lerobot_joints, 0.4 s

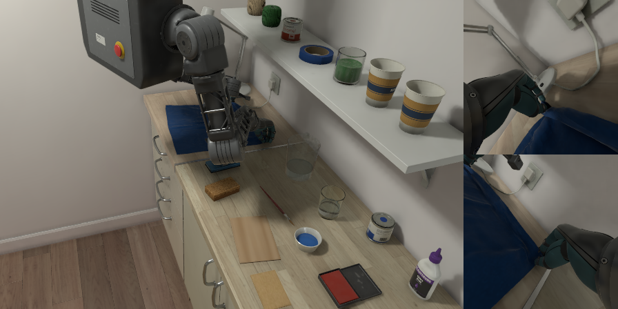R joints 2 19 -39 90 -29 -45 56, 503 -128 20, 26 -8 -96, 97 5 26, 0, tips 16 42 125, 22 55 126, 4 51 125, -12 52 122. L joints 31 2 -44 46 -40 -67 86, 637 203 30, 18 38 -91, -79 -50 -36, 3, tips 16 -40 124, 21 -61 125, 4 -55 125, -13 -57 121. Torso joints 582. Base. Camera -646 -1049 958, 59 57 -57, 72 -69 6
{"right_j1.pos": 2.3, "right_j2.pos": 18.6, "right_j3.pos": -39.2, "right_j4.pos": 89.8, "right_j5.pos": -29.2, "right_j6.pos": -45.1, "right_j7.pos": 55.7, "right_grip.pos": 0, "right_thumb_x.pos": 15.6, "right_thumb_y.pos": 41.7, "right_thumb_z.pos": 124.9, "right_index_x.pos": 21.6, "right_index_y.pos": 54.6, "right_index_z.pos": 126.1, "right_middle_x.pos": 4.3, "right_middle_y.pos": 51.3, "right_middle_z.pos": 125.0, "right_ring_x.pos": -12.3, "right_ring_y.pos": 52.3, "right_ring_z.pos": 122.0, "left_j1.pos": 31.2, "left_j2.pos": 2.2, "left_j3.pos": -43.8, "left_j4.pos": 46.1, "left_j5.pos": -40.3, "left_j6.pos": -67.0, "left_j7.pos": 86.3, "left_grip.pos": 3, "left_thumb_x.pos": 16.0, "left_thumb_y.pos": -40.5, "left_thumb_z.pos": 123.9, "left_index_x.pos": 20.7, "left_index_y.pos": -61.3, "left_index_z.pos": 124.9, "left_middle_x.pos": 3.7, "left_middle_y.pos": -55.4, "left_middle_z.pos": 125.0, "left_ring_x.pos": -12.7, "left_ring_y.pos": -57.2, "left_ring_z.pos": 121.4, "t1.pos": 581.9, "forward.pos": 0.0, "left.pos": 0.0, "turn_left.pos": 0.0}

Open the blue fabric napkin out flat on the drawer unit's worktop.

{"right_j1.pos": 3.0, "right_j2.pos": 18.4, "right_j3.pos": -39.1, "right_j4.pos": 89.2, "right_j5.pos": -28.6, "right_j6.pos": -45.0, "right_j7.pos": 55.3, "right_grip.pos": 18, "right_thumb_x.pos": 14.9, "right_thumb_y.pos": 29.1, "right_thumb_z.pos": 124.3, "right_index_x.pos": 20.9, "right_index_y.pos": 64.7, "right_index_z.pos": 125.5, "right_middle_x.pos": 4.3, "right_middle_y.pos": 64.5, "right_middle_z.pos": 125.2, "right_ring_x.pos": -12.3, "right_ring_y.pos": 65.3, "right_ring_z.pos": 121.7, "left_j1.pos": 31.8, "left_j2.pos": 2.0, "left_j3.pos": -43.5, "left_j4.pos": 45.3, "left_j5.pos": -40.0, "left_j6.pos": -66.5, "left_j7.pos": 86.0, "left_grip.pos": 22, "left_thumb_x.pos": 15.2, "left_thumb_y.pos": -28.1, "left_thumb_z.pos": 124.0, "left_index_x.pos": 20.7, "left_index_y.pos": -64.8, "left_index_z.pos": 124.9, "left_middle_x.pos": 3.7, "left_middle_y.pos": -64.5, "left_middle_z.pos": 124.9, "left_ring_x.pos": -12.7, "left_ring_y.pos": -66.2, "left_ring_z.pos": 121.4, "t1.pos": 581.9, "forward.pos": 0.0, "left.pos": 0.0, "turn_left.pos": 0.0}
